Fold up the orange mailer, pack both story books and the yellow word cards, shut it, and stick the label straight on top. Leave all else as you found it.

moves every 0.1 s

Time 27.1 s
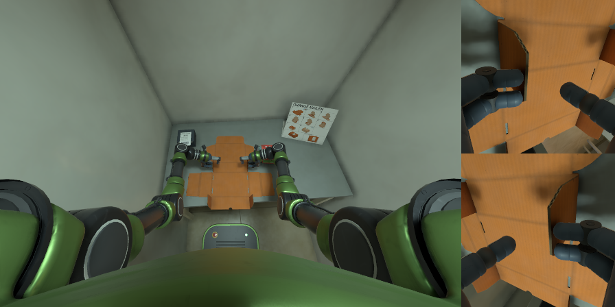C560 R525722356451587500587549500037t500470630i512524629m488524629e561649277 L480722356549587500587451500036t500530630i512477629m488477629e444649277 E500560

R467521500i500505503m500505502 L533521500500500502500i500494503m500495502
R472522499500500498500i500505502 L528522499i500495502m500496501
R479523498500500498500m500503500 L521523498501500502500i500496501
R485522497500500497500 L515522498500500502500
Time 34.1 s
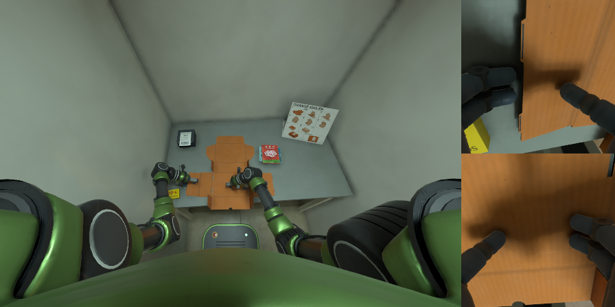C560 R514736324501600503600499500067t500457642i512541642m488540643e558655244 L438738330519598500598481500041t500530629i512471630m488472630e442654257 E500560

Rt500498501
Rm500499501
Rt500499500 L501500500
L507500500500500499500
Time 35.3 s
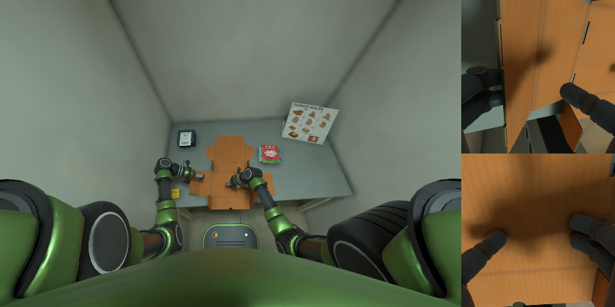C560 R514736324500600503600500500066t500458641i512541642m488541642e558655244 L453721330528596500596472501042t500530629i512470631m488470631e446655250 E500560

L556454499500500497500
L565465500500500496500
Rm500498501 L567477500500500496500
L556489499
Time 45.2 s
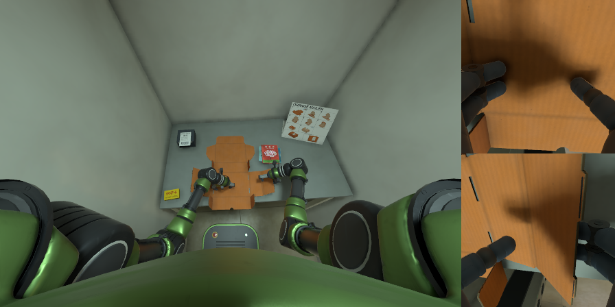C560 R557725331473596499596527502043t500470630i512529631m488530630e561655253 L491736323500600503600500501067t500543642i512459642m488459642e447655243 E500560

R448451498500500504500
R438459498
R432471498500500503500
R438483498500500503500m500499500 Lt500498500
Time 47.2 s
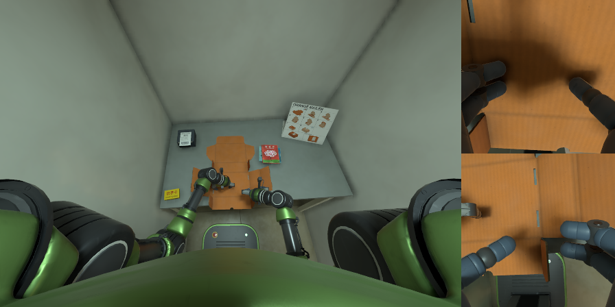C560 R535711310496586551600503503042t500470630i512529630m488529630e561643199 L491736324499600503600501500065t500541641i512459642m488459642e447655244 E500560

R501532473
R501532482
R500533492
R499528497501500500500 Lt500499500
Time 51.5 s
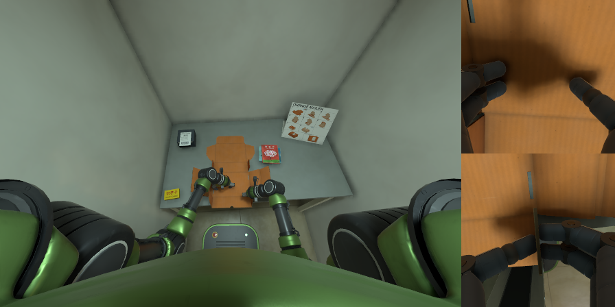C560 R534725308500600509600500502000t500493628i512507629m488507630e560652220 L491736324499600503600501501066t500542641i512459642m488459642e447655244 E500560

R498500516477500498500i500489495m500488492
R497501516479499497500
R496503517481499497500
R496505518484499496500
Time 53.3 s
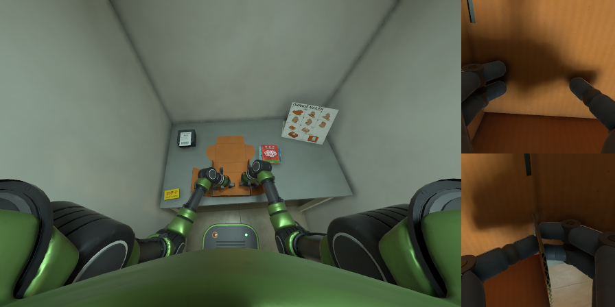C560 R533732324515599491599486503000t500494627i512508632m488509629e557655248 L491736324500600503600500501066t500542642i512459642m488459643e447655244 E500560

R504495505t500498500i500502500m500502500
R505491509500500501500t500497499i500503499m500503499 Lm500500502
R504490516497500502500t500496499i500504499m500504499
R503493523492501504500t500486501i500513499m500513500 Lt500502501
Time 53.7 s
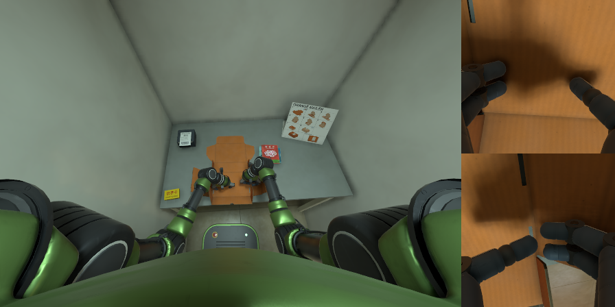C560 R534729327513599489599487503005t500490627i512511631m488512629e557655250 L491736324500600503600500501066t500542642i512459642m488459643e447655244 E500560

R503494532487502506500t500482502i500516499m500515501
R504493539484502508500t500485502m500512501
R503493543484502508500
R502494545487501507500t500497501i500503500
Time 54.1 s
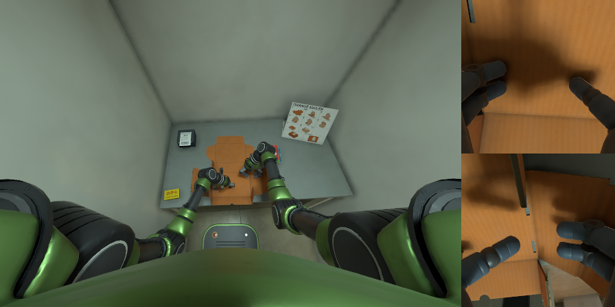C560 R535727340504596471600497502035t500474629i512526630m488526630e556651271 L491736324500600503600500501066t500542642i512459642m488459643e447655244 E500560

R501496544491501505500
R500498542 Lt500503500
R500499536
R499500529
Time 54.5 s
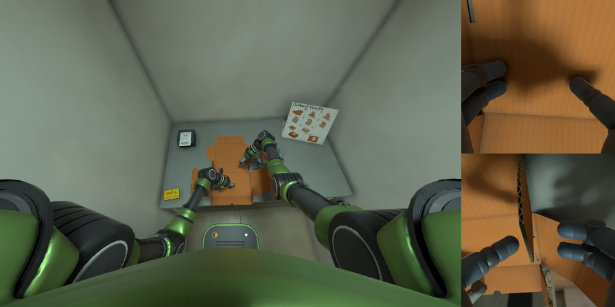C560 R535727355500594465600500502036t500473629i512526630m488526630e556641294 L491736323500600503600500501066t500542642i512459642m488459643e447655244 E500560

R498500518
R497500509
hold
hold
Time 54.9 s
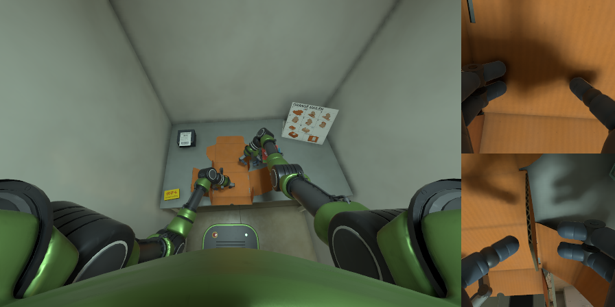C560 R534727358500594465600500502036t500473629i512526630m488526630e555636301 L491736323499600503600501501066t500542641i512459642m488459643e447655244 E500560

hold
Rt500504500i500496500m500496500
Rt500505500i500495500 Lm500499501
Rt500505500m500496500
Rt500505500i500495500m500496500
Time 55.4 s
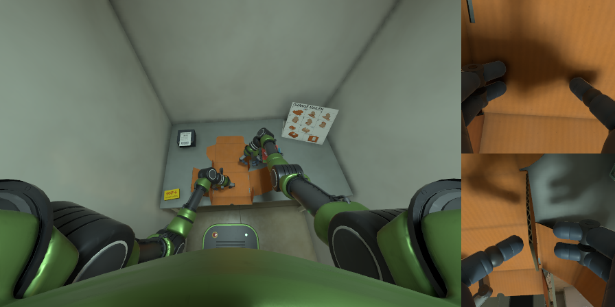C560 R534727358500594466600500502027t500478629i512522630m488522630e555636301 L491736323500600503600500501066t500542641i512459642m488459642e447655244 E500560

Rt500505500i500495500m500496500
Rt500505500i500495500m500496500
Rt500505500i500495500m500496500
Rt500505500i500495500m500496500
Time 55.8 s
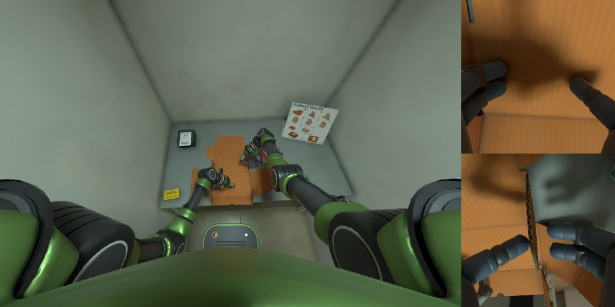C560 R534727358500594466600500502016t500483629i512516630m488518630e555636301 L491736323500600503600500501066t500542641i512459642m488459642e447655244 E500560

Rt500505500i500495500m500496500 Lm500500502
Rt500505500i500495500m500496500
Rt500505500i500495500m500496500
Rt500505500i500495500m500496500
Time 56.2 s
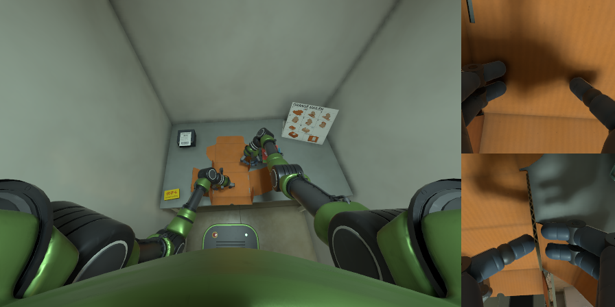C560 R534727358500594466600500502006t500489629i512511630m488513630e555636301 L491736323500600503600500501066t500542641i512459642m488459642e447655244 E500560

Rt500505500i500495500m500496500
Rt500505500i500495500m500496500 Lm500499503
Rt500499500i500501500m500496501
Rt500499500i500501500m500496501
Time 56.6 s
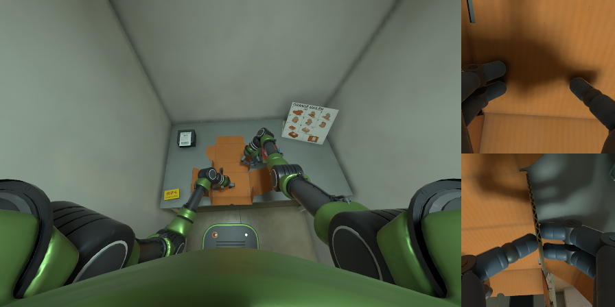C560 R534727358500594466600500502001t500491630i512509631m488510631e555636301 L491736323499600503600501501066t500542641i512459642m488459642e447655244 E500560

Rt500507496i500495497m500497498 Lt500502501
Rt500514490i500489494m500493494
Rt500518486i500486492m500489492
Rt500516487
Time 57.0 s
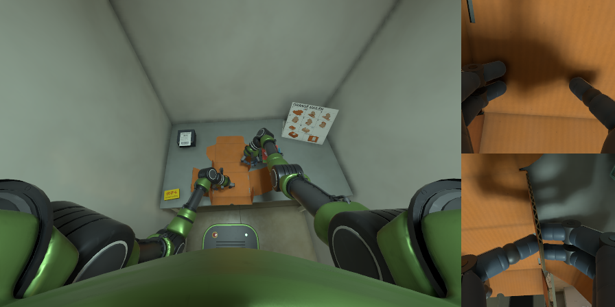C560 R534727358500594465600500502000t500494628i512508630m488509630e555636301 L491736323499600503600501501066t500542642i512459642m488459643e447655244 E500560

R499499500t500515489
Lt500503501
R498499500502500500500 Lm500499502
R498498498508500500500
R498496495515500500500
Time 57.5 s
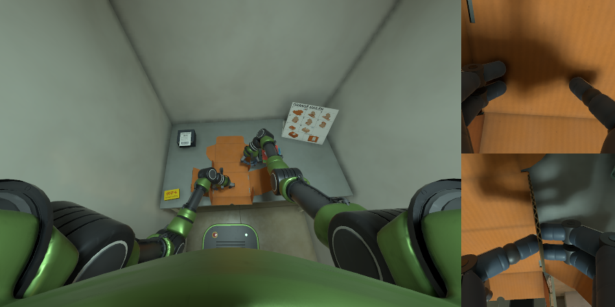C560 R534727358501596471600500502000t500494628i512508630m488509630e555638297 L491736323500600503600500501066t500542642i512459642m488459643e447655243 E500560

R499495492520500500500
R499495491522500500500
R499495490523500501500
R499496490523500501500 Lt500503500
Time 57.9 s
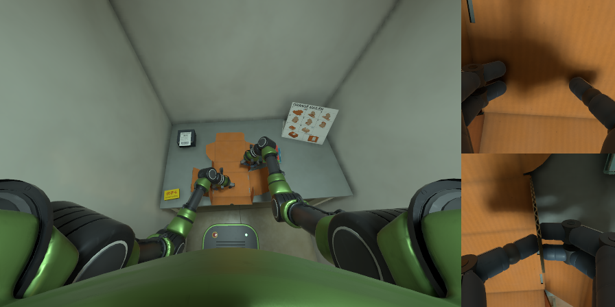C560 R533726356500600497600500502000t500494628i512508631m488509629e556649277 L491736323500600503600500501066t500542642i512459642m488459643e447655244 E500560

R499496489523500501500i500486491
R499496488523500501500 Lm500499501
R499497487523500500500
R499499486523500500500
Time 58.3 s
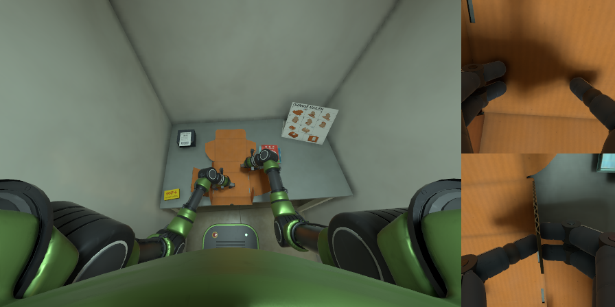C560 R533725352500597524600500502000t500494629i512508631m488508629e557654257 L491736323500600503600500500066t500542641i512459642m488459642e447655244 E500560

R499500485523500499500
R498501484522501498500
R497502482520501497500 Lm500499502
R497504481518502497500t500514490i500485490
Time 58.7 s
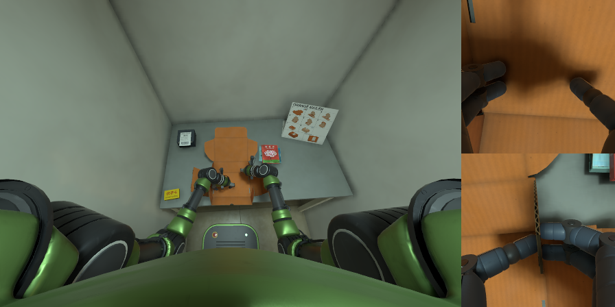C560 R533725348503588548600496500000t500494629i512508631m488508629e558655240 L491736323500600503600500500066t500543641i512459642m488459642e447655244 E500560

R497507480511502497500
R496510479504502496500
R497514479496502495500
R497517479491502495500 Lt500502501
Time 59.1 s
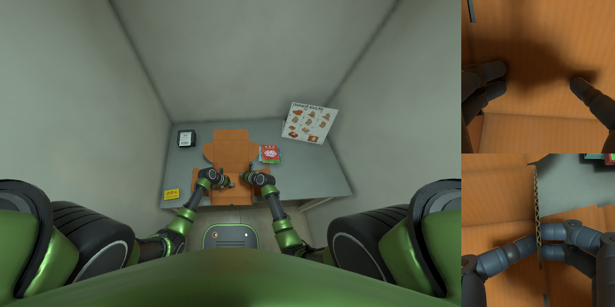C560 R532727343509585552600492496000t500494629i512509630m488508630e560654232 L491736324500600503600500500066t500543641i512459642m488459642e447655244 E500560

R498520481487502496500
R499521483486501496500
R500520488489500498500
R501518491
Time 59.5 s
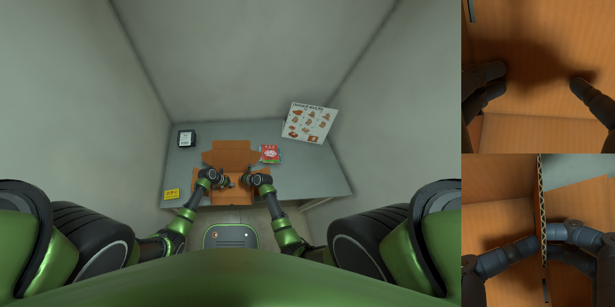C560 R532732338513590541599488496000t500495628i512509630m488508630e560654234 L491736324500600503600500500066t500542642i512459642m488459642e447655244 E500560

hold
R500510497
hold
hold
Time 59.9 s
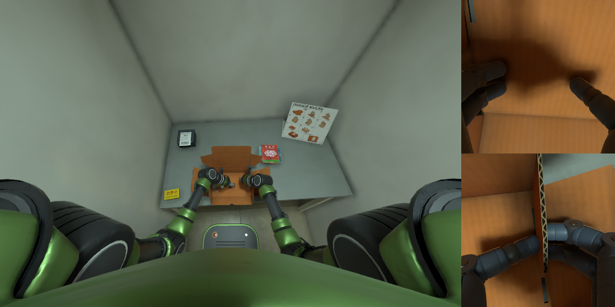C560 R532734337513590541599488496000t500495627i512509630m488508630e560654234 L491736324500600503600500500066t500542642i512459642m488459642e447655245 E500560

Rt500513492i500484491m500489492 Lm500499503
L499506499t500497495i500504494m500504496
L499495498t500488488i500512488m500512489
L499480496i500512489
L500460492501500496500t500488492i500511493m500511492
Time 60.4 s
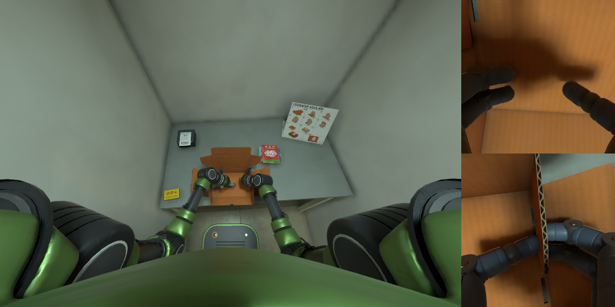C560 R532734336513591540599488496000t500495627i512509629m488508630e560654233 L491732323500600503600500500044t500532631i512471632m488470633e447655242 E500560

L499449485502500493500t500502500i500497500m500497500
L496448475503500485500t500491496i500507498m500506497
Rt500512493i500484492m500488491 L493452468505500479500t500496499i500504500m500504499
L487464462505500478500t500491495i500507497m500508496
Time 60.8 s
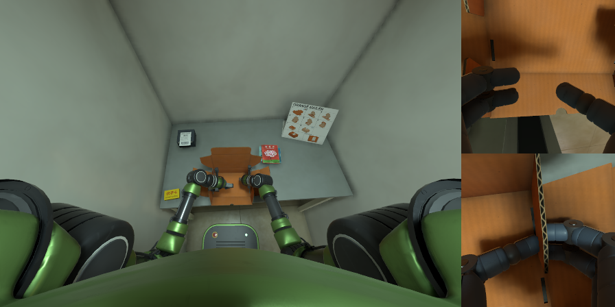C560 R532734337513591540599488496000t500495627i512509629m488508630e560654234 L490715314519598508598481500033t500525629i512476631m488475631e444654229 E500560

L482478460504500482500t500499501i500501500m500502500
L478493463t500495499i500504499m500504499
L478504471501501495500t500501502i500499501m500500501
L485510488501501499500
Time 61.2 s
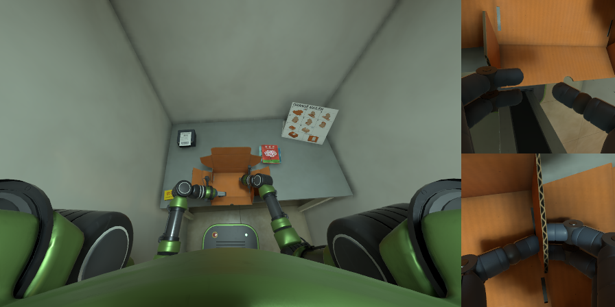C560 R532734337513591540599488496000t500495627i512509629m488508630e560654234 L483712303531594511595469499028t500523629i512478630m488477630e446650213 E500560

L492511505502500500500t500503501
L497509519503500501500
L499506526m500499500
L499504528
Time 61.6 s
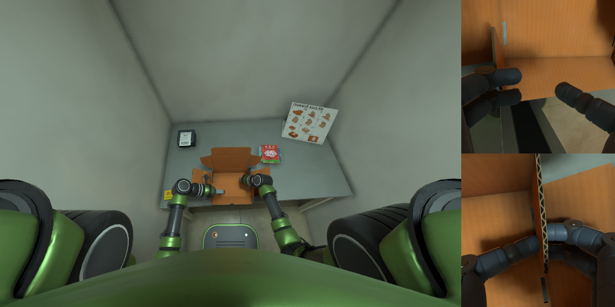C560 R532734337513591540599488496000t500495627i512509629m488508630e560654234 L482715309531594513595469498031t500525629i512476630m488477630e447651216 E500560

Rt500512494m500488490 L499504529499500500500
L499504530497500500500
L500506529495500500500
L500508528496500500500
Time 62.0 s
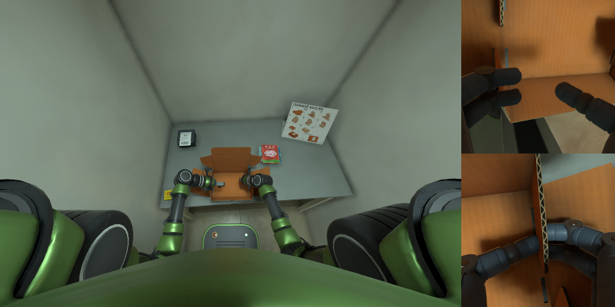C560 R532734337513591540599488496000t500495628i512509629m488508630e560654234 L482717319530595510595470499032t500525629i512476631m488477630e447654228 E500560

L500510526496500499500m500499501
L499511523497500499500
Rt500511494m500487489 L499512520497500500500
L500511515
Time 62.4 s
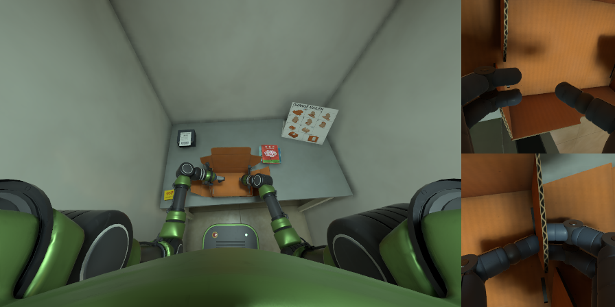C560 R532734337513591540599488496000t500495628i512509629m488508630e560654234 L481721327531595505595469500031t500525629i512476631m488477630e447655239 E500560

L501510510m500498502
L503508505
L504507501499500499500
L505506499498500499500m500497502
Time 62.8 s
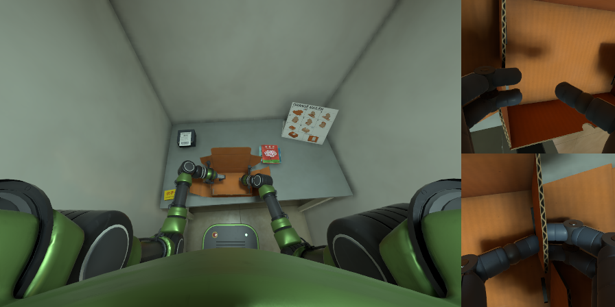C560 R532734337513591540599488496000t500495628i512509629m488508630e560654234 L482723329530595505595470500031t500525629i512477630m488477630e447655243 E500560

L506505498497500499500
L506504498
L506504497
Lm500496502
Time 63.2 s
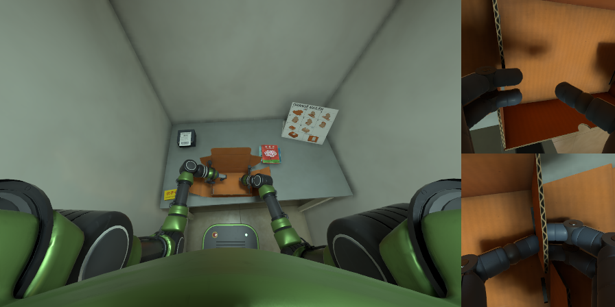C560 R532734337513591540599488496000t500495628i512509629m488508630e560654234 L484723330530595503595470501031t500525629i512477630m488477630e447655244 E500560

hold
Li500498501
Rt500511495i500485493m500487488 Li500498502m500496503
hold
Rt500508496i500488495m500490492 Li500497502m500496503
R497504499t500503499i500496499m500496498
R495502499t500499500i500501500m500501500 Lm500496502
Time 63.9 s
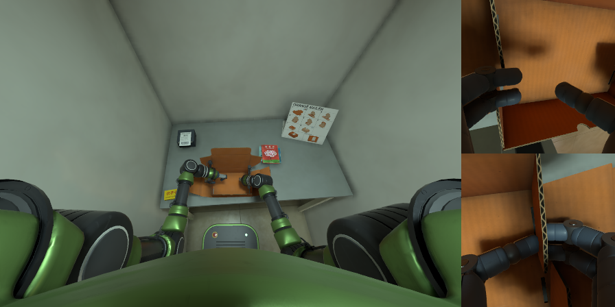C560 R532734337513591540599488496000t500494628i512509630m488508630e560654234 L484723330530595503595470501032t500525629i512477631m488476631e447655244 E500560

R497492499t500498500i500502500m500502500
R501479500t500497500i500502500m500503500
R504465500t500496499i500503499m500504500
R506457499t500487500i500511500m500511500
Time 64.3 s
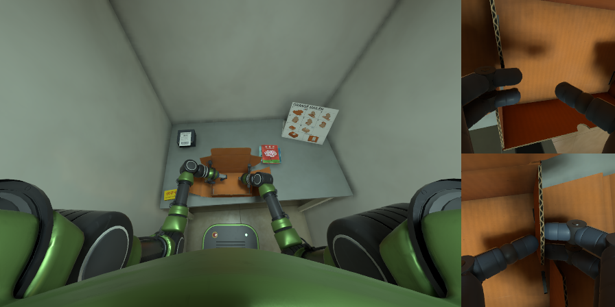C560 R532728336513591539599488497004t500491629i512512630m488511630e560654232 L484723329530595502595470501032t500525629i512477630m488476631e447655244 E500560

R507456499i500510500m500509500
R509458499499501500500t500491501i500506501
R513462497496506503500 Li500497502m500497502
R518466495493512508500
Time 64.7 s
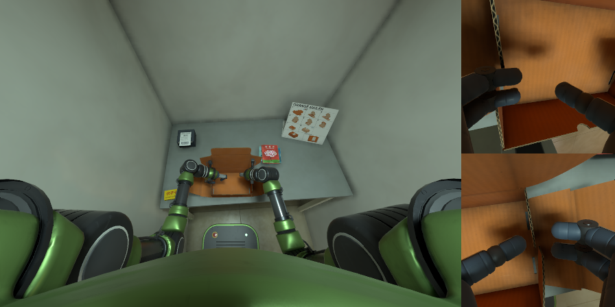C560 R535713336512592538599489495023t500480629i512521630m488520630e560654229 L484723329530595503595470501032t500525629i512477630m488476631e447655244 E500560

R523475493489518513500i500499500
R526484491487523516500 Li500496502m500498502
R527490490485526518500
R528492489485526519500
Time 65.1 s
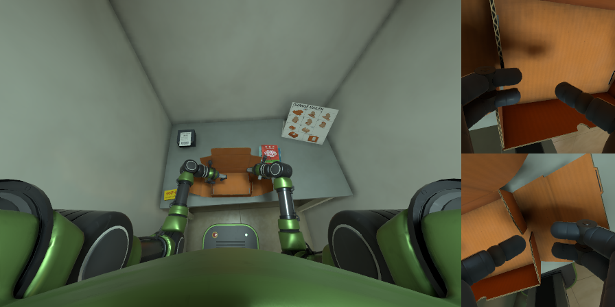C560 R544706333502598522595504470023t500479629i512520630m488520630e558654229 L484723329530595503595470501032t500525629i512477630m488476631e447655244 E500560

R528492489485526519500 Lm500498501
R528493489485526519500
R528493489485526518500
R528493489485526518500
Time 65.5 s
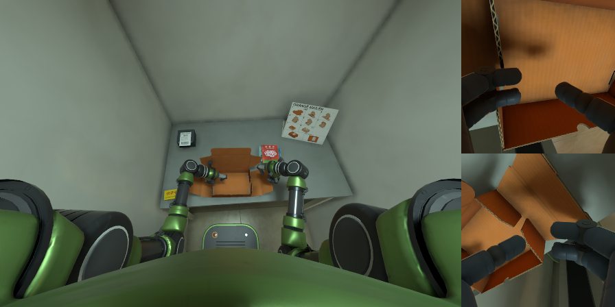C560 R553704329483598506578517440023t500479629i512520630m488520630e555654232 L484723329530595503595470501032t500525629i512476630m488476631e447655244 E500560

R528493488484526519500
R528495488485526518500
R529505489487522516500
R530517492490517512500
